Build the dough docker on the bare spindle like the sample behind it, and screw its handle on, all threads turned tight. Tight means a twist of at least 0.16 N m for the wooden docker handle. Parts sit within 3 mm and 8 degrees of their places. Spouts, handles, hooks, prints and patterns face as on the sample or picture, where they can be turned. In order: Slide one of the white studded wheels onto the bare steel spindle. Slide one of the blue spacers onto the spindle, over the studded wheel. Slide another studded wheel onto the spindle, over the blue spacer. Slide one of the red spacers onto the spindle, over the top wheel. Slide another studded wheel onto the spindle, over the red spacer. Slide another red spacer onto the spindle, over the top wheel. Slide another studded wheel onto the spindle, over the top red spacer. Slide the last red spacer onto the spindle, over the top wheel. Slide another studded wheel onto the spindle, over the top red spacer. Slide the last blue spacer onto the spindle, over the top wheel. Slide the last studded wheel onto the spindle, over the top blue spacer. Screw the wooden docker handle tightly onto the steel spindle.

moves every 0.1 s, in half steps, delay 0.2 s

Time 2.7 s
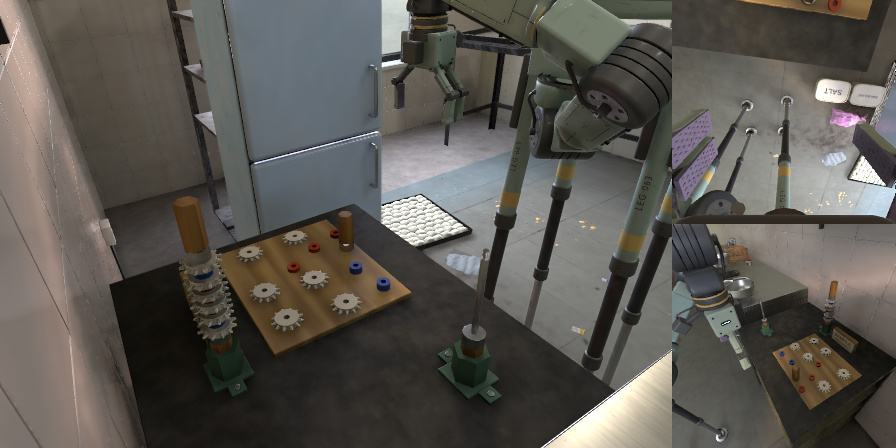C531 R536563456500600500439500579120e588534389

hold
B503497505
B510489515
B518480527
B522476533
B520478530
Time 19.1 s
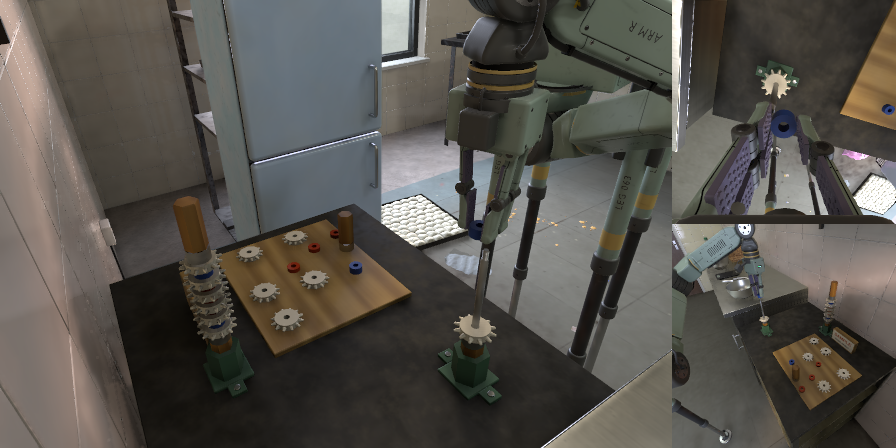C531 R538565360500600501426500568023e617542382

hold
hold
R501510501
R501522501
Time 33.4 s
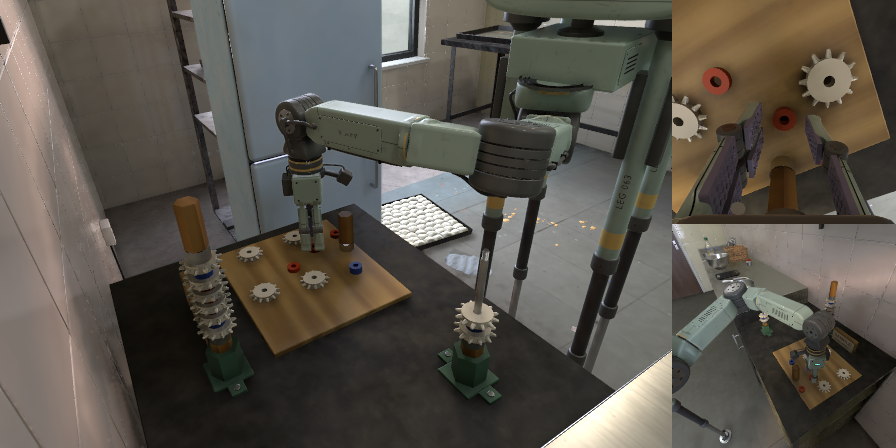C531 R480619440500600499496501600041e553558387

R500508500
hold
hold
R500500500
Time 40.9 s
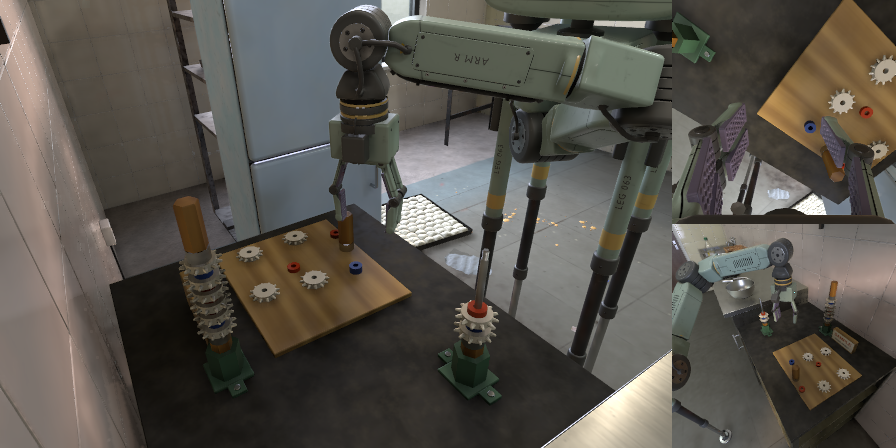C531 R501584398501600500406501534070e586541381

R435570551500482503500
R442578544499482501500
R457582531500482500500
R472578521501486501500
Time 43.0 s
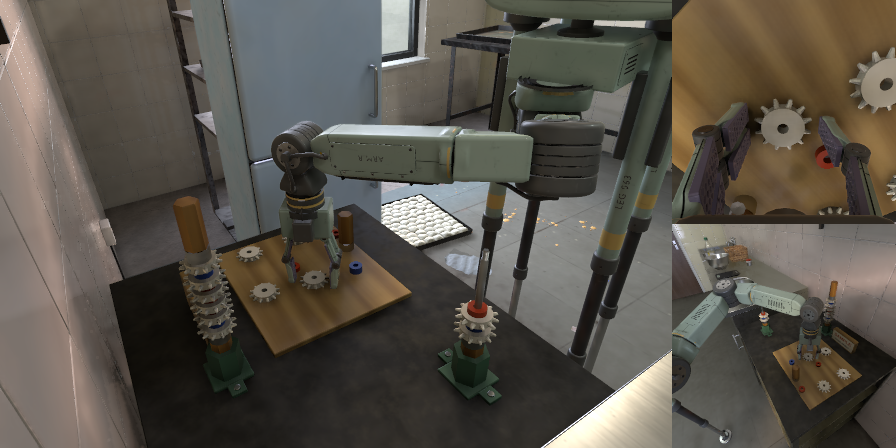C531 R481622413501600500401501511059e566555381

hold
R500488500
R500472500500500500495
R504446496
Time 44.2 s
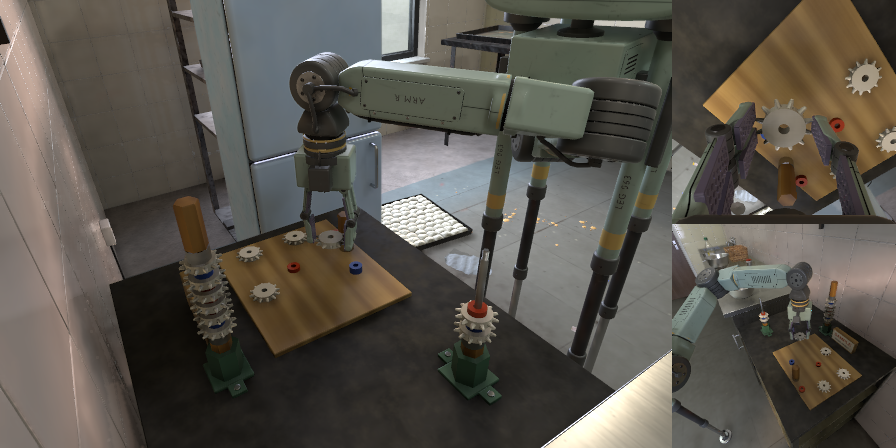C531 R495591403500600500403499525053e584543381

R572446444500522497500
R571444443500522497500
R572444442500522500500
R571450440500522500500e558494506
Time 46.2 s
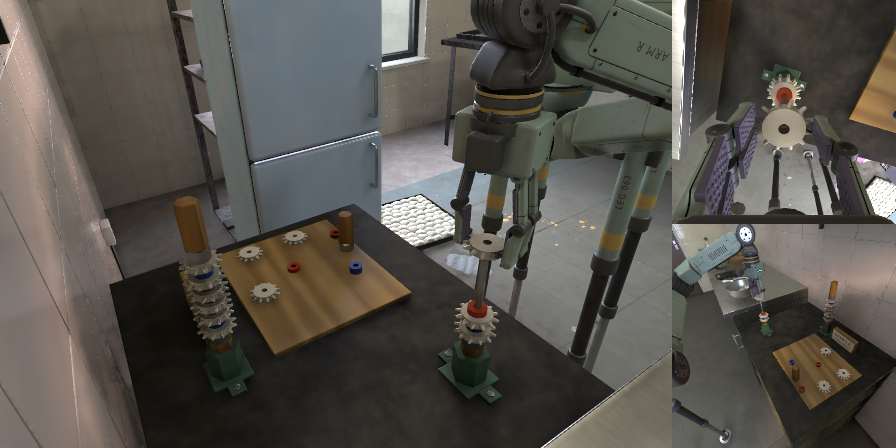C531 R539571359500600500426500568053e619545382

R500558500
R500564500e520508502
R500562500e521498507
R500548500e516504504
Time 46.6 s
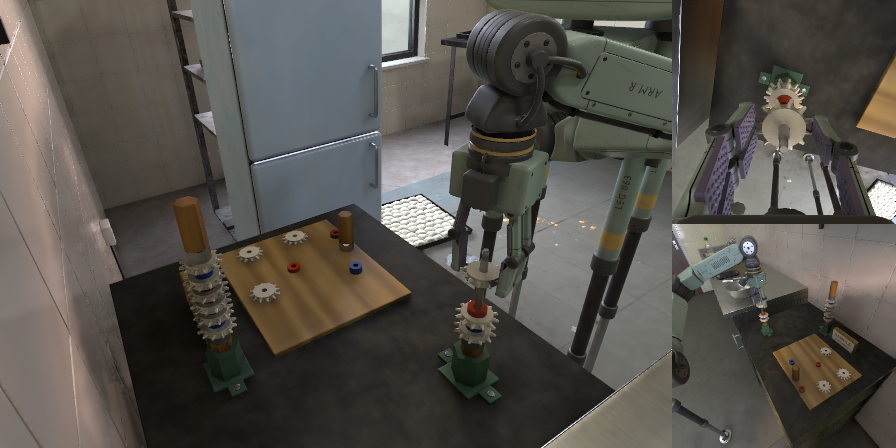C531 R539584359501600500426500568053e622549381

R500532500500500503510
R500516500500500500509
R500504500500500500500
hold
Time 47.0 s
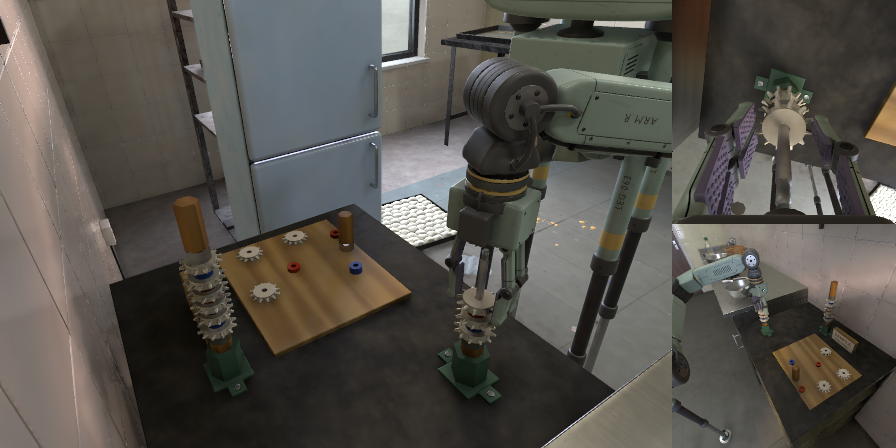C531 R539591359500600500426500568058e624550381

hold
hold
R500486500
R500470500
R500444500
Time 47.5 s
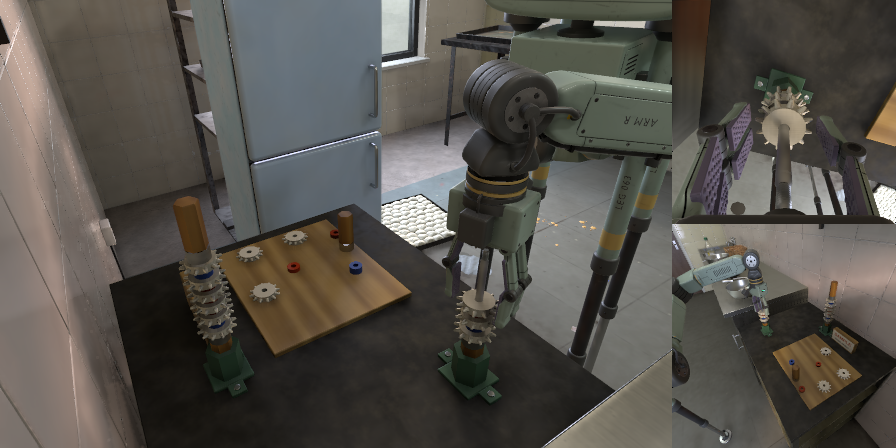C531 R539591359500600500426500568062e624550381

R500424500
R499408501
R496408507
R485428524
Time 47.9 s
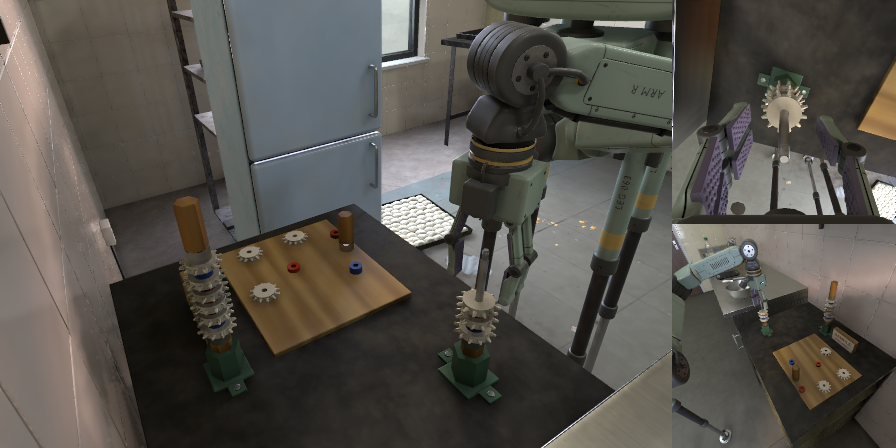C531 R539577359500600500426500568062e621543383

R472452547
R455480568e472474506
R443500581e466478504
R436520582e459486500
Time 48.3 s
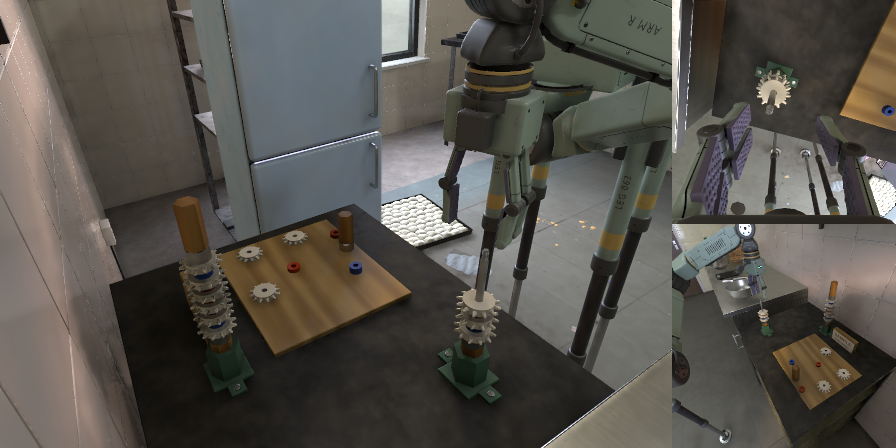C531 R535564366500600500426500568062e615536385

R430532577500500500479
R425540570
R427544566
R425546564e429530482
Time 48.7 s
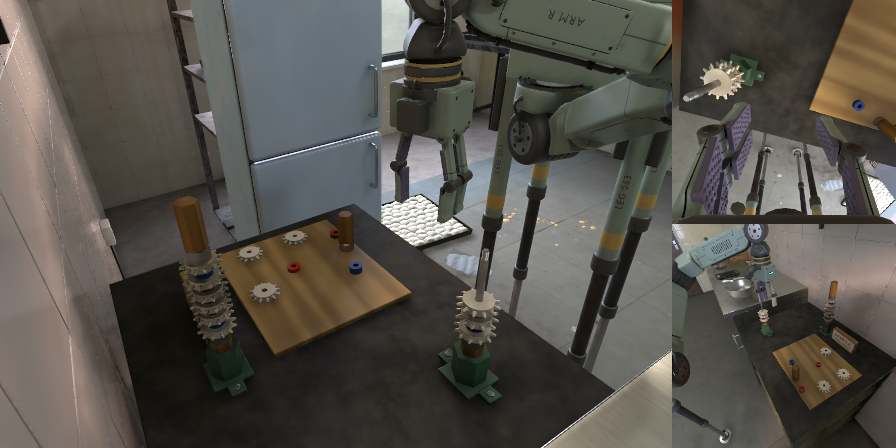C531 R520568383500600499426501568060e605534384

R425546561501500501500e423536482
R424550560e423522494
R425550561
R425548561
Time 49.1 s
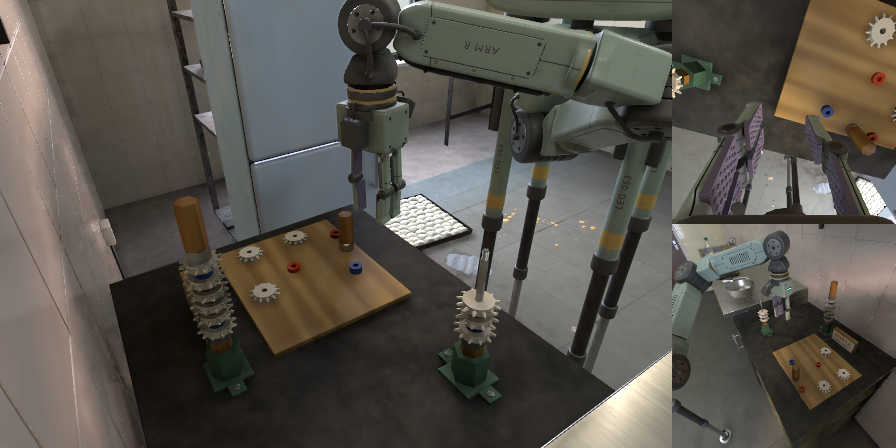C531 R504578397501600500426500568041e588539382

R424548560
R424550560
R428554558
R432564554
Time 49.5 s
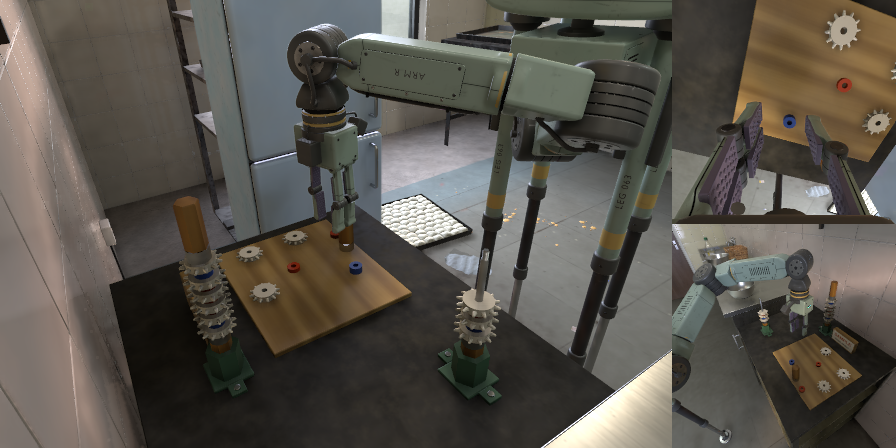C531 R487589410501600500426501568041e570542385

R439572547
R453578535
R469576523
R485560510
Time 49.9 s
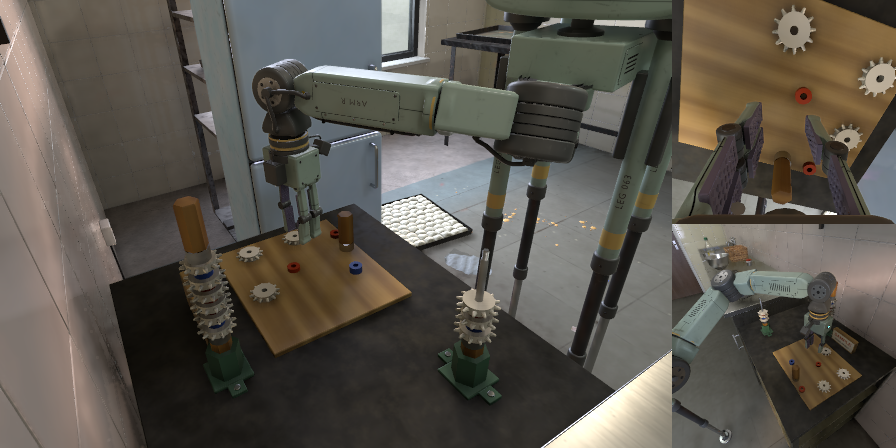C531 R474603422501600500426501568041e556549388

R494536503
R500516500
R501506499
R501502499
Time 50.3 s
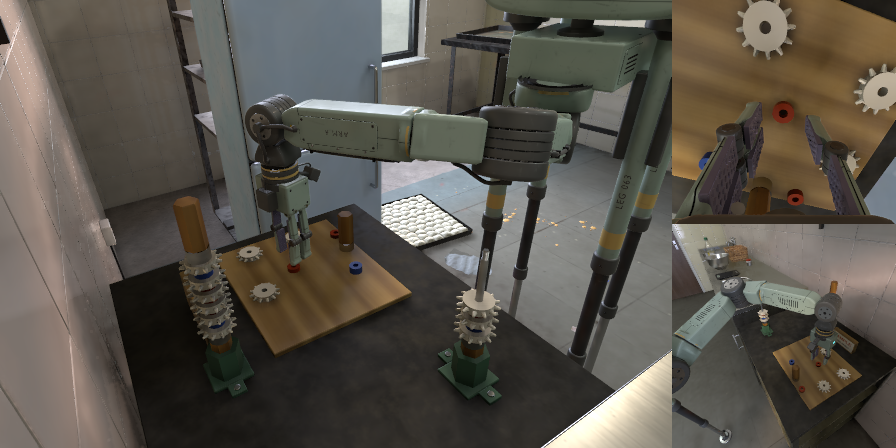C531 R471615424500600500426500568041e553553388

hold
R500502500
R500512500
R500524500
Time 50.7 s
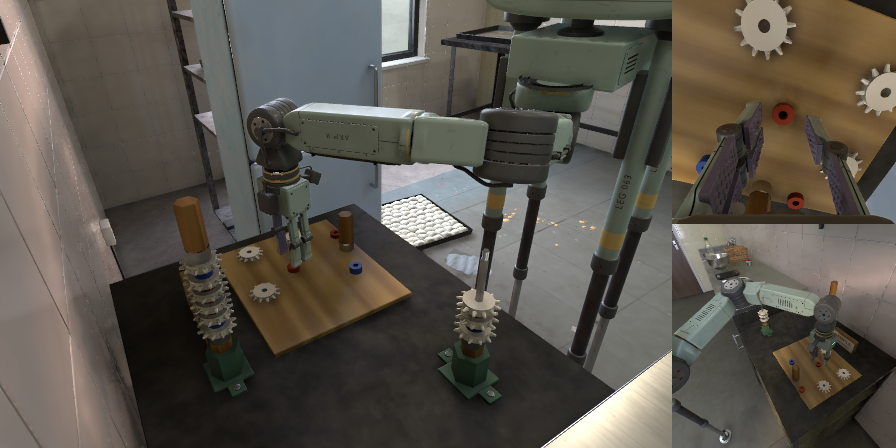C531 R471615424500600500426500568041e554553388

R500528500
R500526500500500500478
R499518499
hold
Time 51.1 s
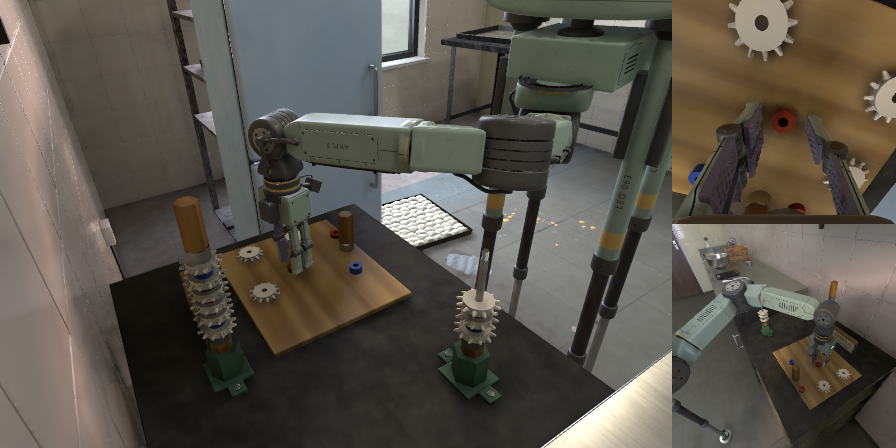C531 R471621424500600500426500568040e553556387

R500502500
hold
hold
R501488499
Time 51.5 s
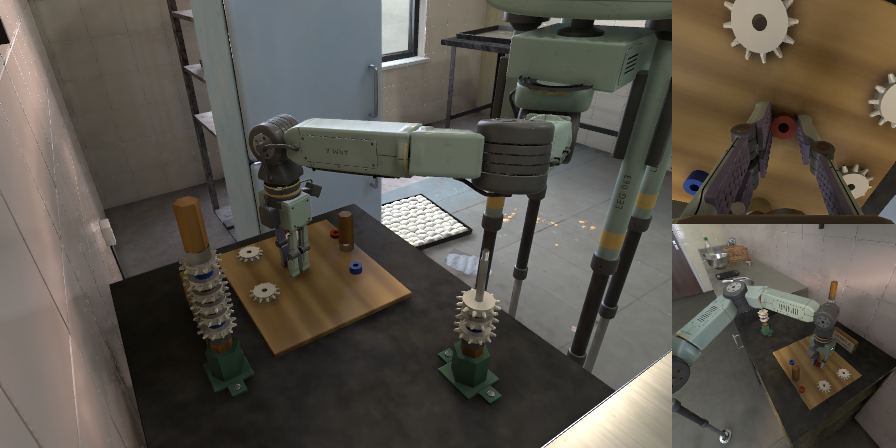C531 R471622424500600500426500568023e553556387

R501472499500500500494
R504446496
R511424491
R526412478
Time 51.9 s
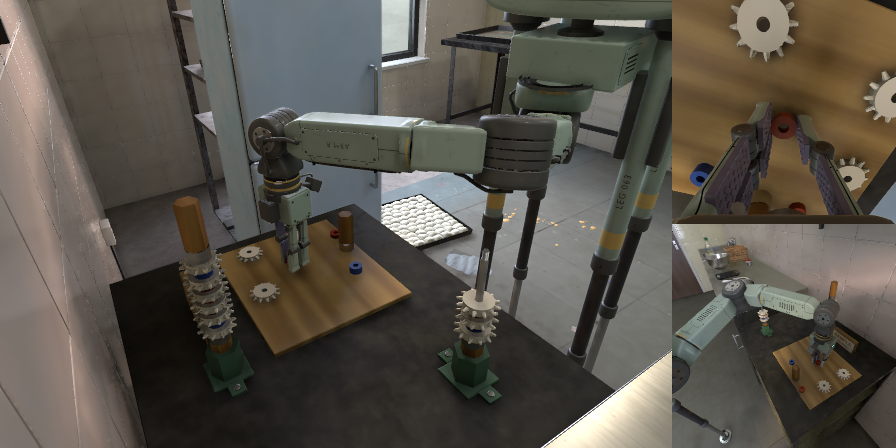C531 R471616423500600500426500568023e554554387

R542416465e548454493
R554424455
R564434447
R569444444
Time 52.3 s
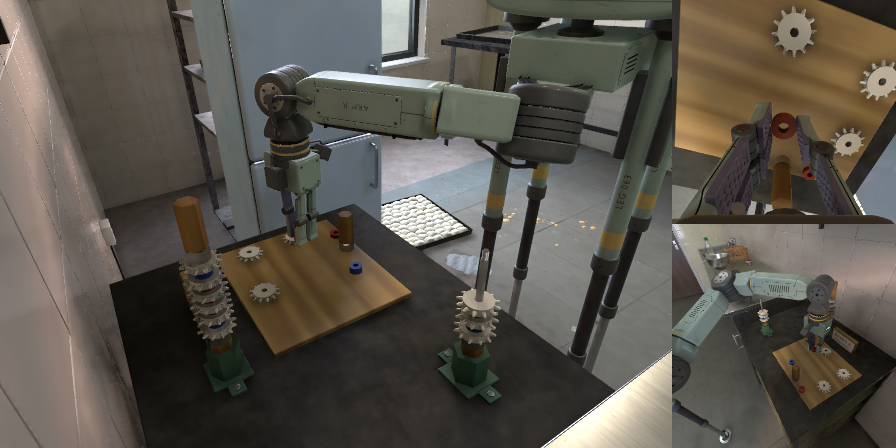C531 R479597416499600500426500568023e564544386

R573450440
R573454440
R573454437
R573452437
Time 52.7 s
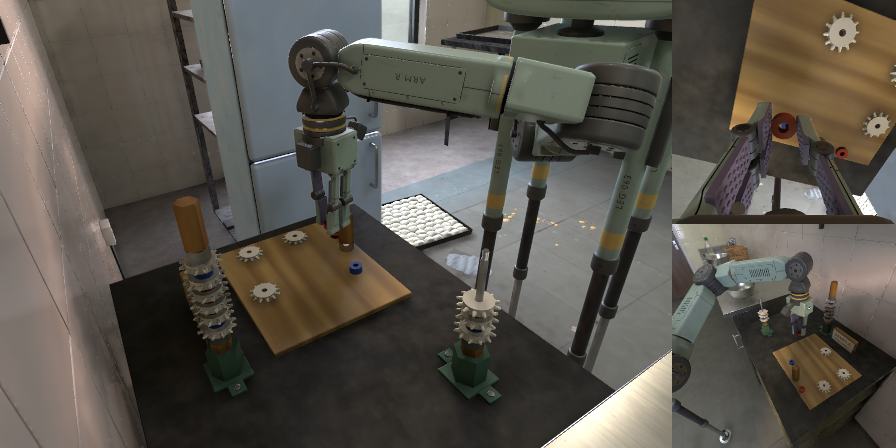C531 R495586404499600500426500568023e582541382

R575452439
R575454439
R575452436e568490507
R573456434e564492508
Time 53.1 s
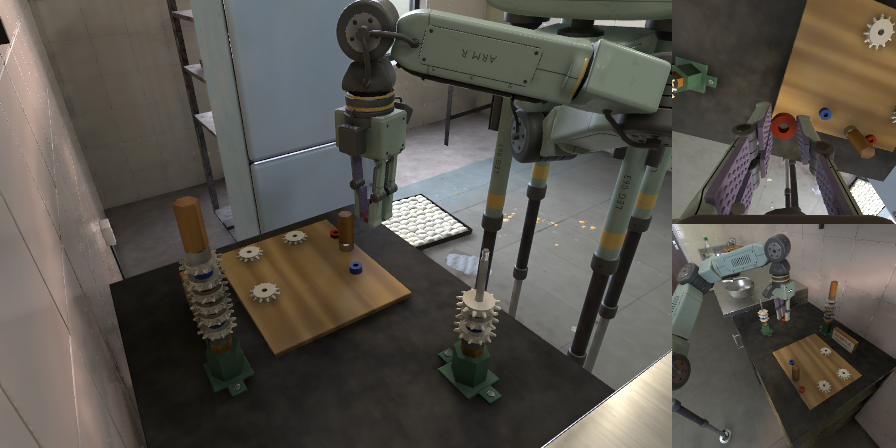C531 R511575390499600500426500568023e598539381

R572462433e557496507
R570472426
R569482422
R559494423
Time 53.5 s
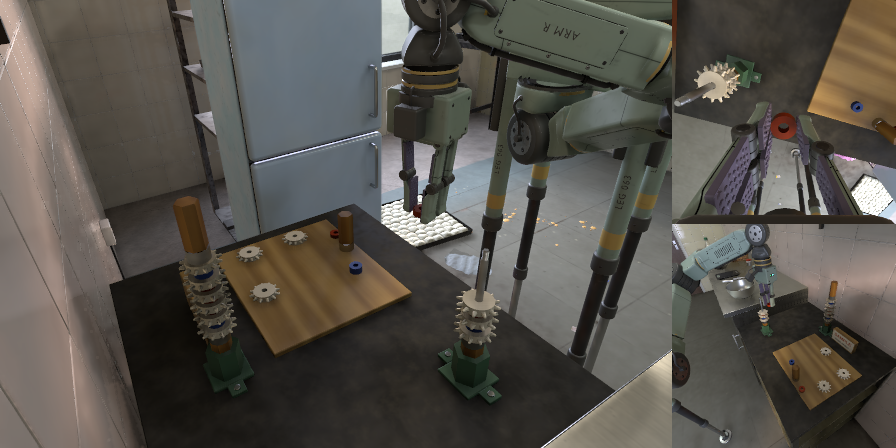C531 R527567375500600500426500568023e611539383

R548504429
R531508447
R519506468
R508504486
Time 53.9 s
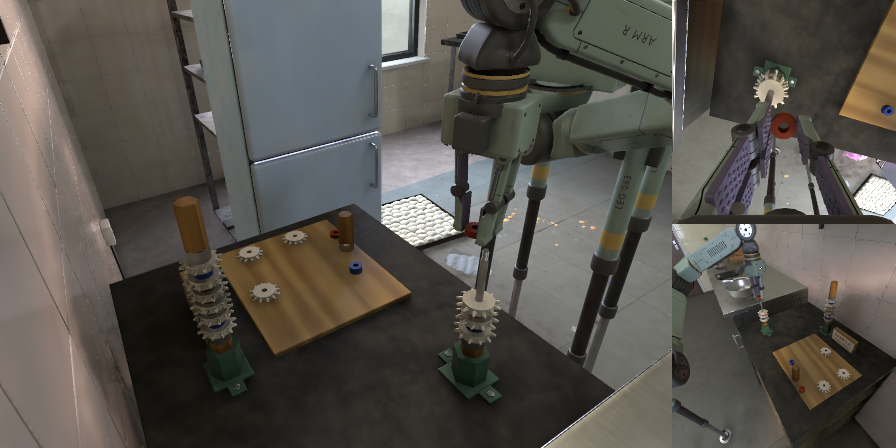C531 R538567361500600501426499568023e618542382

hold
hold
hold
R499508501
R497518500
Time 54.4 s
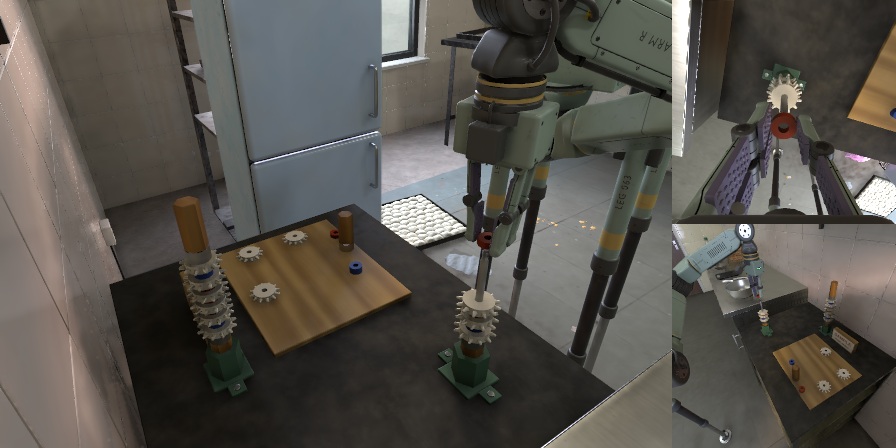C531 R539567359500600500426500568023e618542382

R499528499
R500534500
R500542500
R500550500
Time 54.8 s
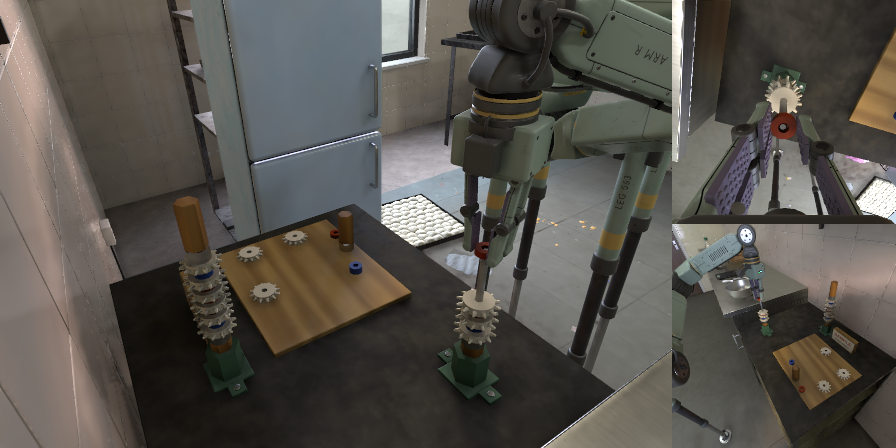C531 R539572359500600500426500568023e619545381

R500556500e517522497
R500556500
R500542500
R500528500500500500510
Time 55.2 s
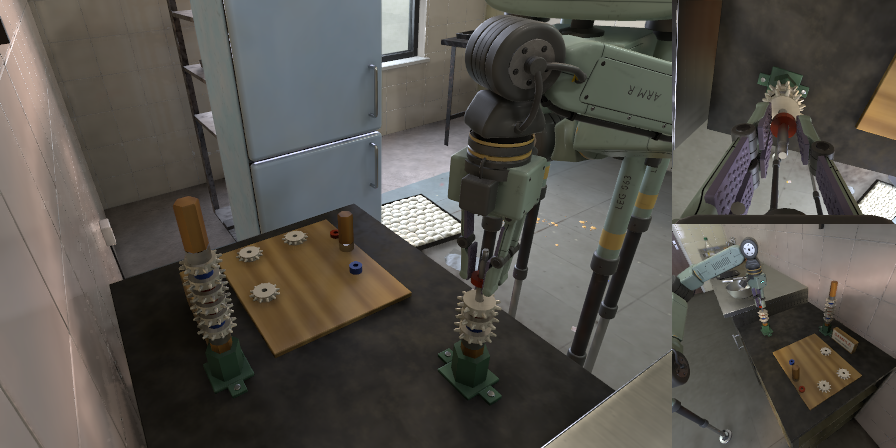C531 R539584359500600500426500568023e622550380

R500514500500500500509
R500504500
hold
hold
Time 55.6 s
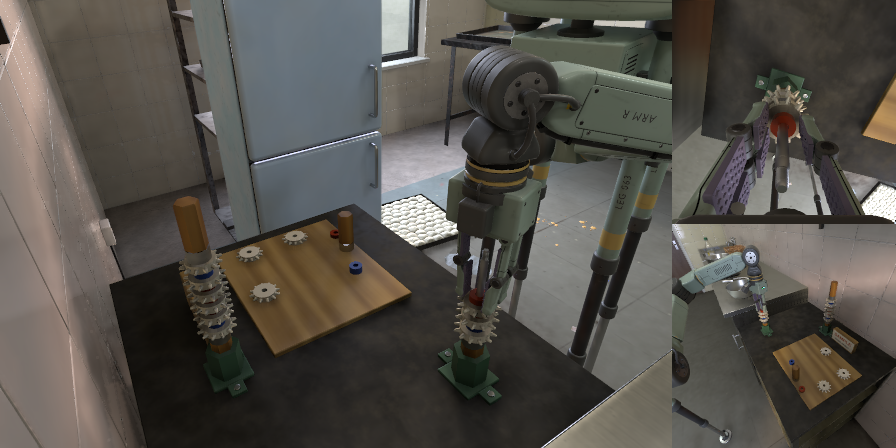C531 R539588359500600500426500568032e623552380

hold
R500488500500500500538
R500472500
R500446500
R500426500
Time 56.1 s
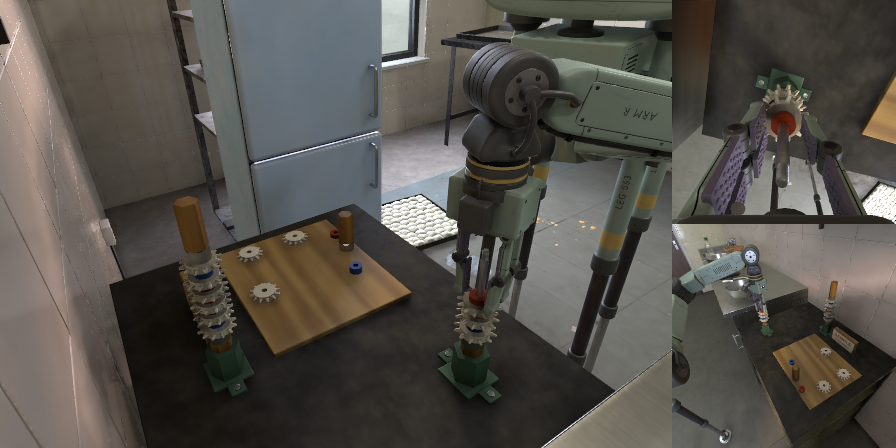C531 R539585359500600500426500568039e622551380

R499416504
R493418513
R481438532500504500500
R466464553500506500500
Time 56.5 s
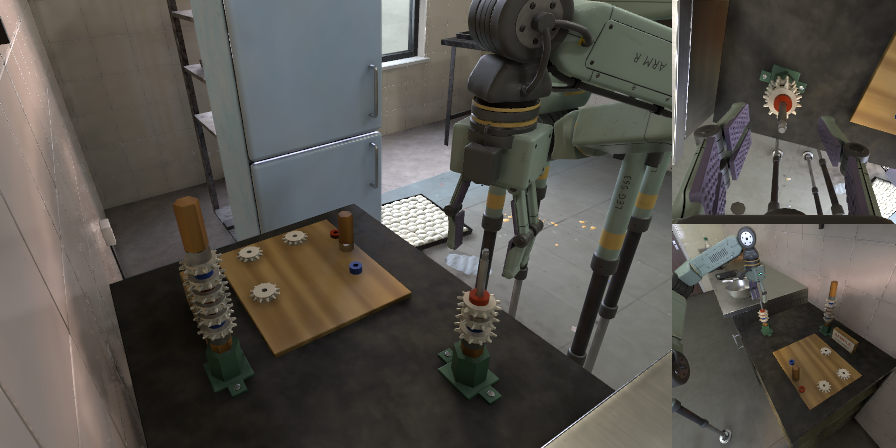C531 R538568360500600500426500568070e618542382

R448490569500506500500
R437510572500506500500
R425526564500508500500e446494496
R417536556500506500500e436498495
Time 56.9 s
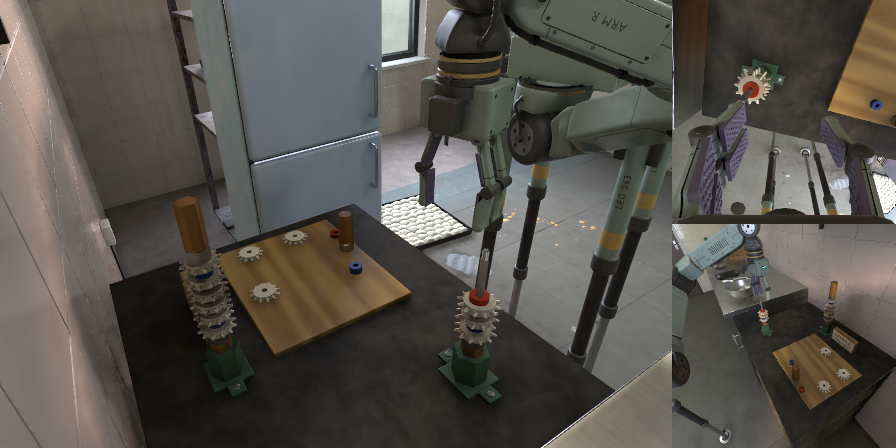C531 R528564373500600500429500571070e611539382

R415542546501506501500e429504493
R413544539501506501500
R412546538501504501500
R410546539500504500500
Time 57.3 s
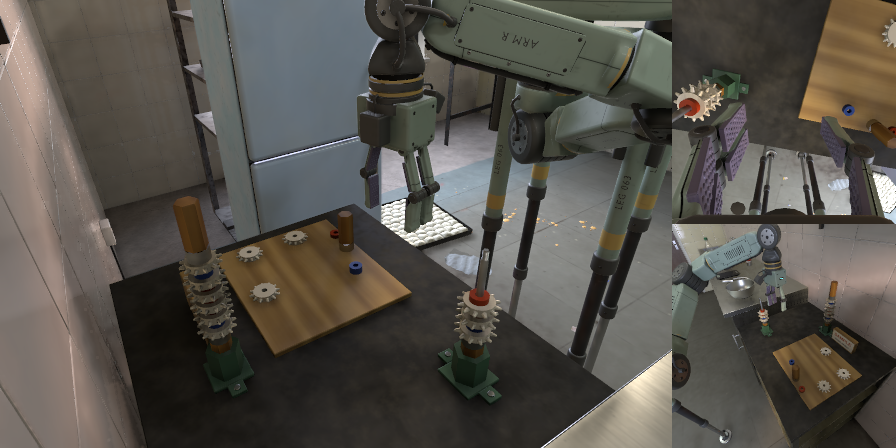C531 R510573384500600500433500574070e596539381

R410546536499506501500
R413546536500506503500
R410548536500506503500
R412546535
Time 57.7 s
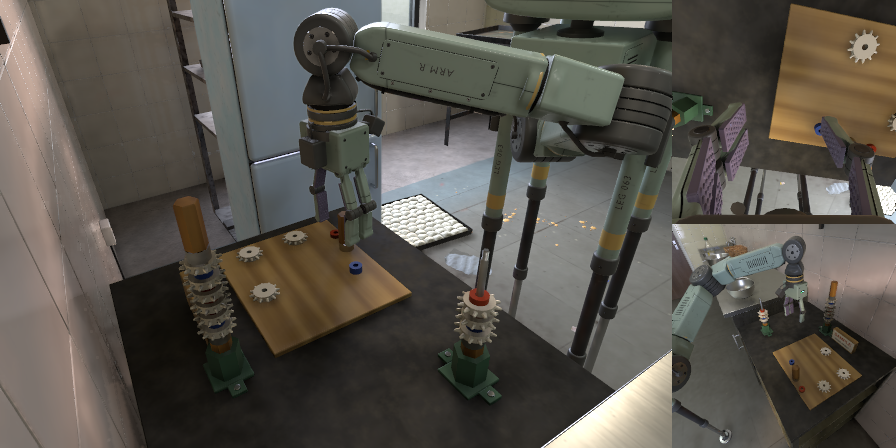C531 R490583392500600500436500577070e577543382

R413548536500504500500
R416552536500506500500
R422562530500506503500
R430572527500506503500
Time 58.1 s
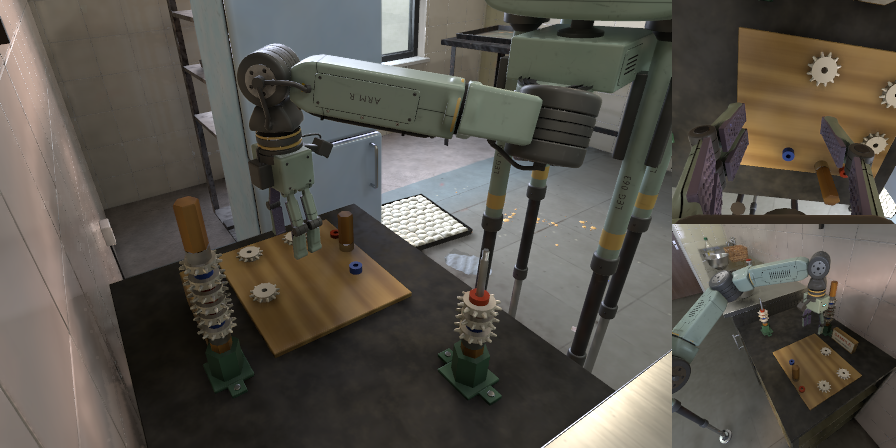C531 R472593400501600500439501579070e559548387

R448576520
R466574512499504501500
R483558506
R496536502
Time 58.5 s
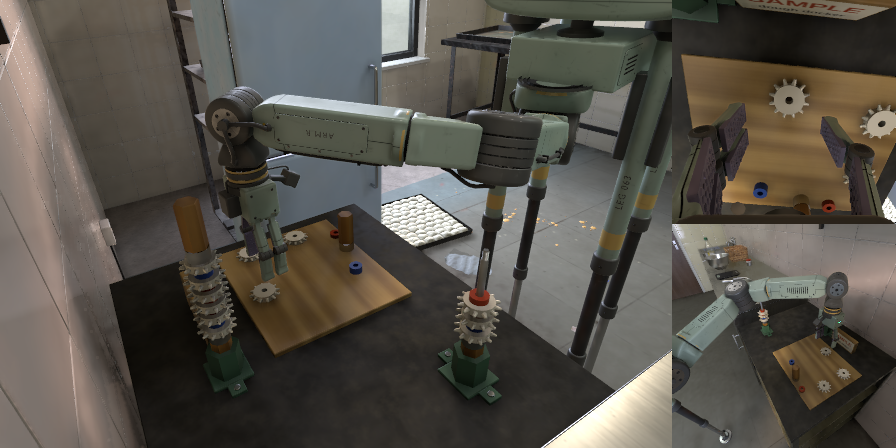C531 R460609405501600500442500581070e548557390

R500514500
hold
hold
R499508499
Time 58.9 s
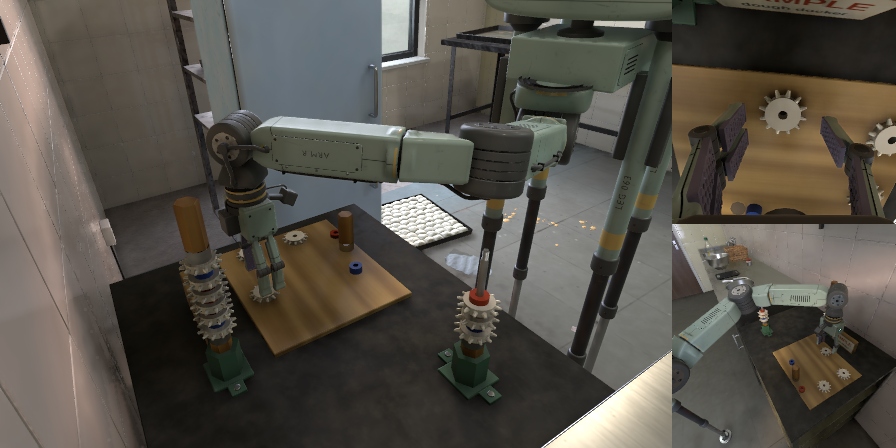C531 R459614405500600500442500581070e548559390

R499516499
R500526500
R500532500
R501528499
R501518499500500500479
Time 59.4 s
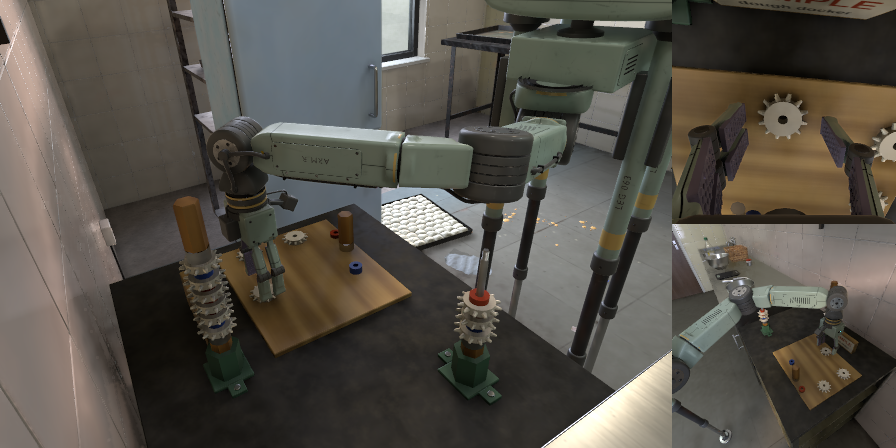C531 R459618405500600500442500582070e548561389

R500510500
hold
hold
R500500500
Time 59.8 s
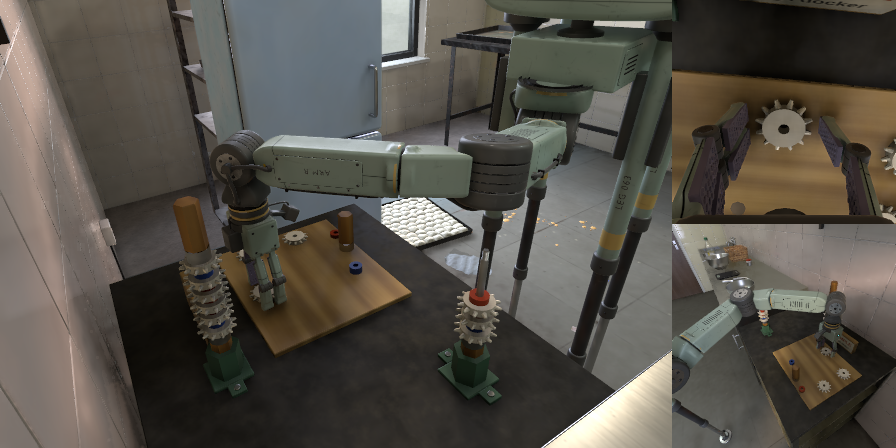C531 R459622405500600500442500581059e548563389

hold
hold
R500488500500500500495
R500472500
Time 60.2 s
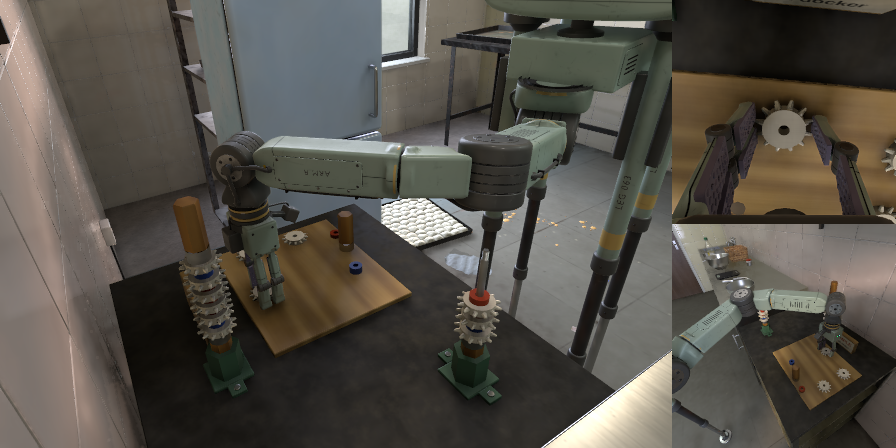C531 R459622405500600500442500581053e548563389

R506446497
R514426494
R532414486500498500500
R548416479500496500500
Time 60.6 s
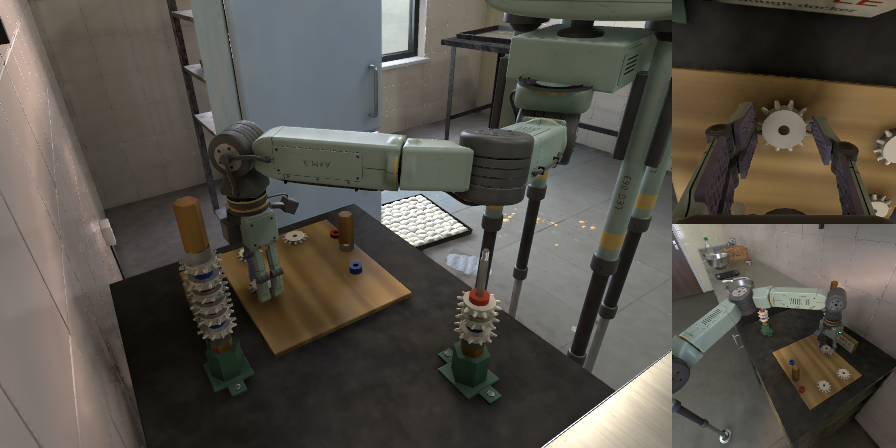C531 R460614405500600500442500581053e549558389

R564424470501496499500
R577432465501496499500
R585442462501494499500
R588450462501494499500e586468479
